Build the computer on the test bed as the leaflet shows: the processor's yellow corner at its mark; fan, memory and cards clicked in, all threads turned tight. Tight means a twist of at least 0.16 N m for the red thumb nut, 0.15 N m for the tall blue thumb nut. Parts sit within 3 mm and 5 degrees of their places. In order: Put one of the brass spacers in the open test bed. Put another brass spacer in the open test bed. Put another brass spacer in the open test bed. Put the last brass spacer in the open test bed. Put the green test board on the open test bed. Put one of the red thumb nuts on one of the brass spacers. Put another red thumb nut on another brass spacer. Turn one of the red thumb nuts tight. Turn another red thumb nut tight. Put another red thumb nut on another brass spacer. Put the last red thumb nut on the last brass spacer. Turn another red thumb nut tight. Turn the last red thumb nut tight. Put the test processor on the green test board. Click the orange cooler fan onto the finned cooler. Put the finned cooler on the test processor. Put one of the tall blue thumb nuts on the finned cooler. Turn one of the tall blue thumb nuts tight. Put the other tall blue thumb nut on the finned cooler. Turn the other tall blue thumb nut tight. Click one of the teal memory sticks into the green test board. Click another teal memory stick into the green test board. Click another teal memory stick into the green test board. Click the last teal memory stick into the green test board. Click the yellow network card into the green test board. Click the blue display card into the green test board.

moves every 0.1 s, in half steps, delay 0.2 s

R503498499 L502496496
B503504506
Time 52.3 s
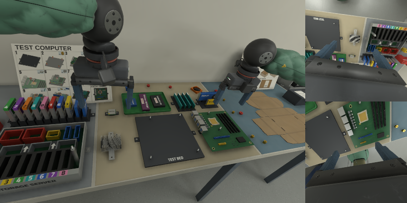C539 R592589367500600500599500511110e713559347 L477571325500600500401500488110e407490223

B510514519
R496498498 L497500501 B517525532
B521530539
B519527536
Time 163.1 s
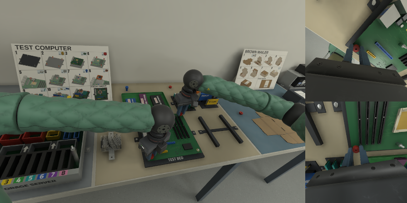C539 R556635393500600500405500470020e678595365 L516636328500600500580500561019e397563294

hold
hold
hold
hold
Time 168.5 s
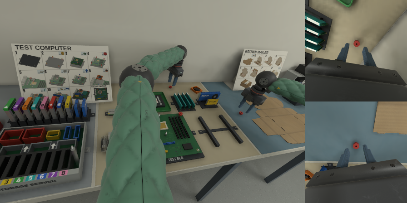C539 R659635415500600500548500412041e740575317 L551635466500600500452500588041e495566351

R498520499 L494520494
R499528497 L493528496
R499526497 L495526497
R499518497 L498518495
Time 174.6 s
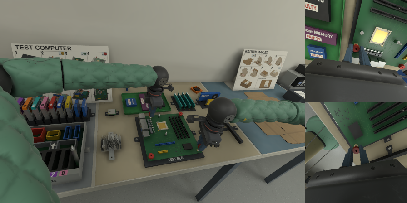C539 R569632340501600500502500600020e691589360 L516632383501600500526500403019e413552313

R501506498 L499506497
R499504497 L499504497
R499504497 L499504497
R499506497 L499506497
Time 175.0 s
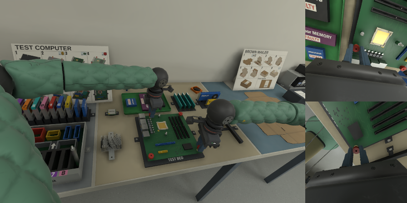C539 R569633340501600500502500600020e692590359 L516633383501600500526500403019e413554313

R500506500 L501508498
L500504500
hold
hold
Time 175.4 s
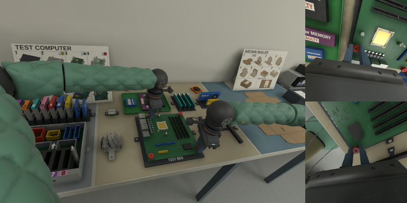C539 R569635340501600500502500600020e692591359 L516635383501600500526500403020e413554313

R500498500502544501500 L501500498500546500500
R500498500502590501500 L501500498500590500500e504504505
R500498500500612500500 L501500498500612500500
R501498498500614500500 L501500498500616500500
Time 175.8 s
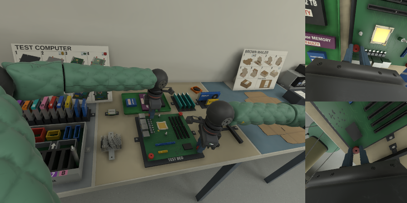C539 R569635340500600500522500598020e692592359 L516635383500600500506500400019e413555313

R501498498500614500500 L501500498500616500500e504504505
R501498498500614500500e499518493 L500500500500614500500
R501498498500614500500 L500500500500616500500
R501498498500612500500 L500500500501614498500
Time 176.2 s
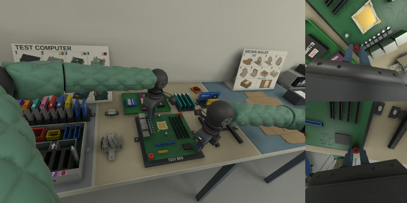C539 R569635341500600500586500551020e692597358 L516635383500600500432500427019e413554313

R501498498500612500500 L500500500501614498500
R501498498500616500500 L500500500500618500500e504506505
R501498498500616500500 L500500500500618500500
R501498498500614500500 L502500501500614500500e505504507
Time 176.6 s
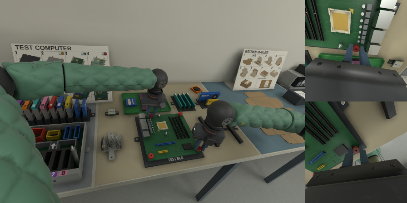C539 R569635341500600500596500473020e692600356 L515635383500600499400500499019e413555313

R501500498500612500500 L502500501501614498500
R499500497500612500500 L502500501501616498500e504502505
R499500497500614500500 L503500499501616498500
R499500497500614500500 L503500499500616500500
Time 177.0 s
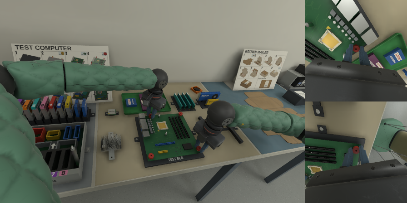C539 R569635340500600500547500412020e691605354 L515635383499600499431500572019e414554314

R499500497500616500500 L503500499500616500500e504504505
R499500497500616500500e494526490 L503500499500616500500
R499500497500614500500 L503500499500616500500
R499500497500612500500 L503500499498614499500
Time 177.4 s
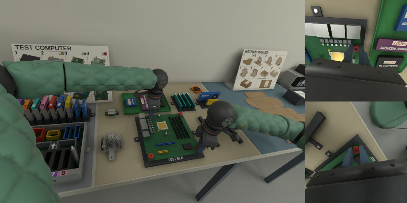C539 R569635340500600500468500405020e690612353 L515635383499600500505500600019e414554314

R498500499500614500500 L503500499498616499500e503510504
R498500499500614500500 L503500499501616498500
R498500499500614500500 L503500499501616498500e506504506
R498500499500612500500 L501500498500614500500
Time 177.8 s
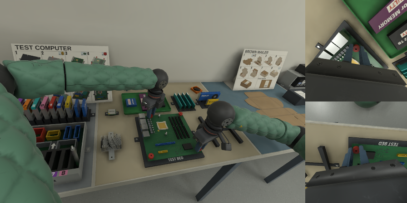C539 R569635340500600500409500458020e688617351 L515635383499600500576501565019e414554314

R498500499500614500500 L501500498500616500500
R498500499500612500500 L501500498500614500500e504510505
R501498498500500500500 L501498498500500500500
hold
